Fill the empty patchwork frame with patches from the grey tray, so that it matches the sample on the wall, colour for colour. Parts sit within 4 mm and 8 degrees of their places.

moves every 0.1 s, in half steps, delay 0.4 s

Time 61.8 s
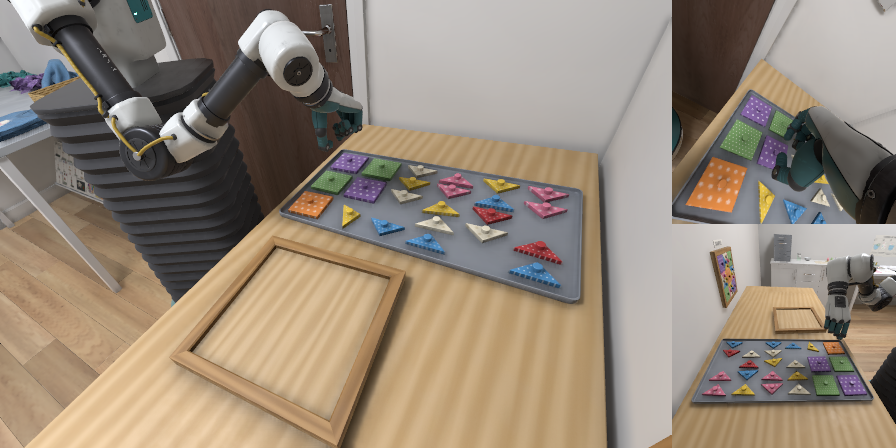C540 R492576399500600500557500582011t517529606i518565608m506544574r490540566l479539560e410562387

R475496393
R476496391
R476498391
R477498395
R479496405
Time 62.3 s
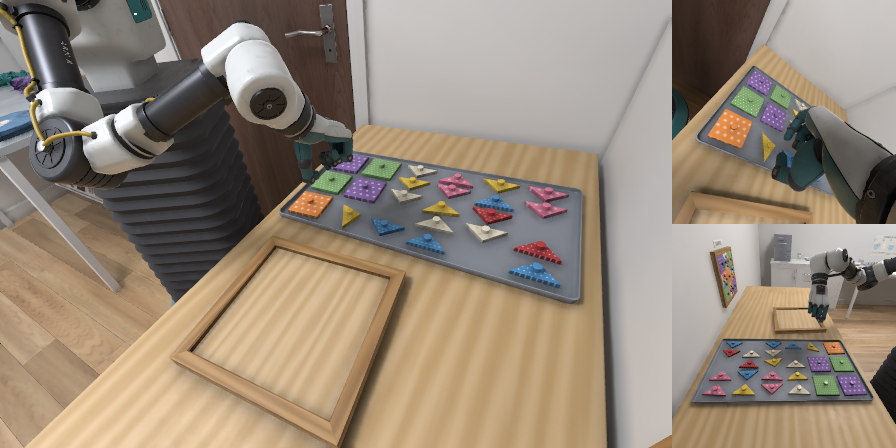C540 R486576372500600500557500582011t517529606i518565608m506544574r490540566l479539560e398547361

R482496419
R486496441
R489496458
R493496479
hold
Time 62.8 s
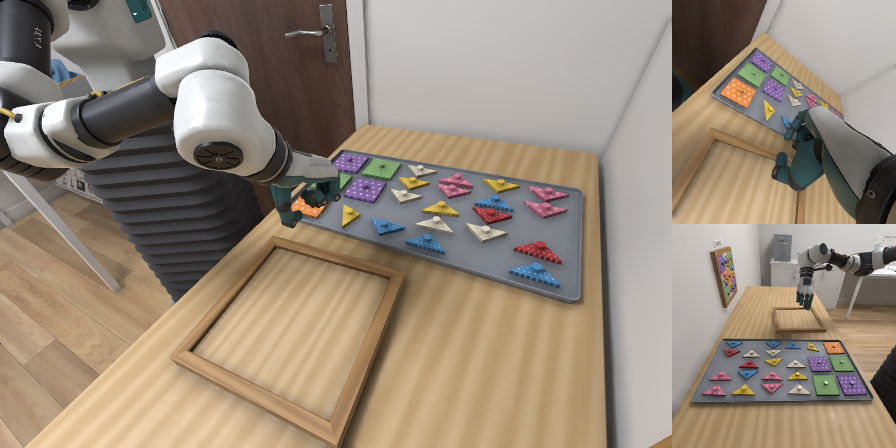C540 R480576345500600500557500582011t517529606i518565608m506544574r490540566l479539560e394533349

hold
hold
R503496531
R510498561
R516498586
R518500598
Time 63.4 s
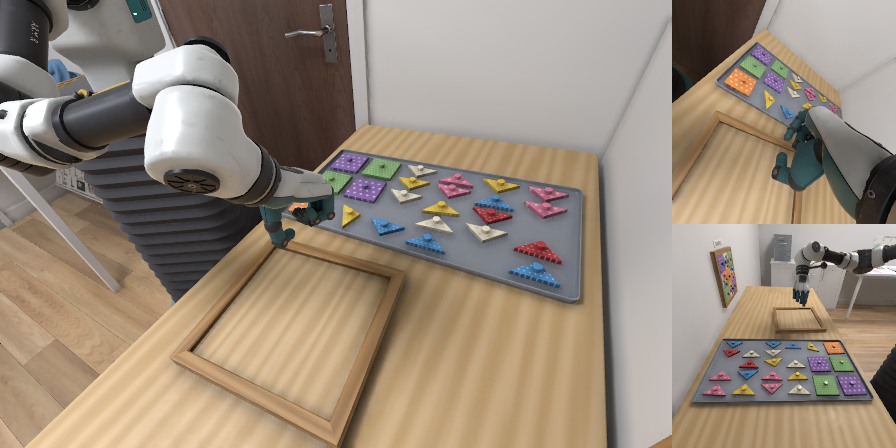C540 R479577337500600500557500582011t517529606i518565608m506544574r490540566l479539560e395530347

R520500607
R521502609
R521504609
R521506609
R523508610
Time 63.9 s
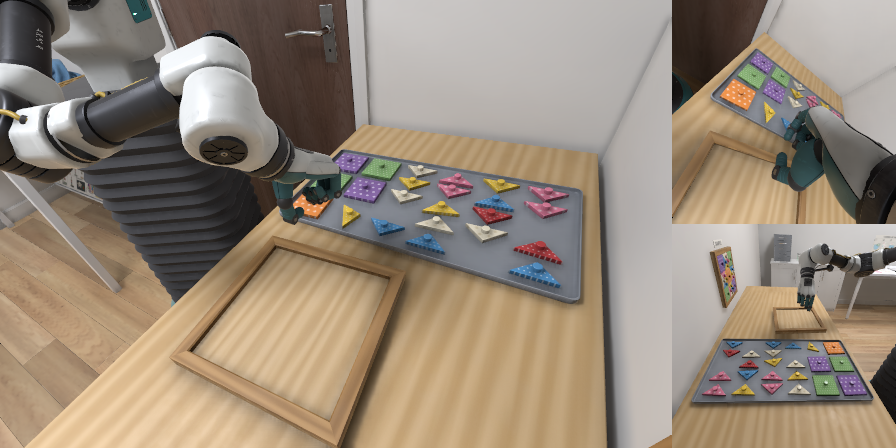C540 R482577352499600500557500582011t517529606i518565608m506544574r490540566l479539560e394535350

R521510609
R520512607
R520514605
R520518607
R520520605
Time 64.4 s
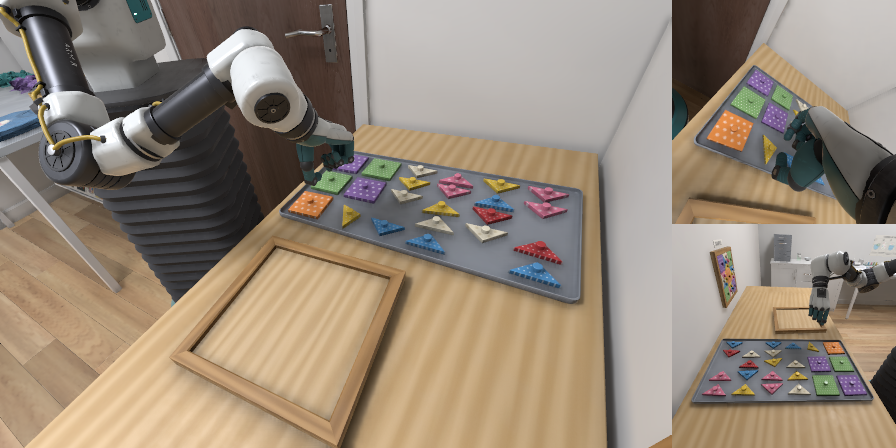C540 R487579379500600500557500582011t517529606i518565608m506544574r490540566l479539560e400551365

R520524605
R520528605
R518534600
R517540596
R514546582
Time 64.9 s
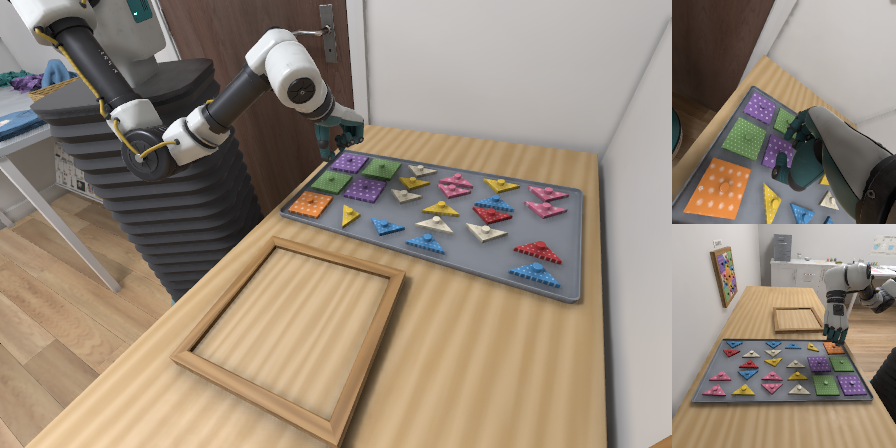C540 R493584406500600500557500582011t517529606i518565608m506544574r490540566l479539560e409564393

R511548562
R506544540
R501536521
R500520508
hold
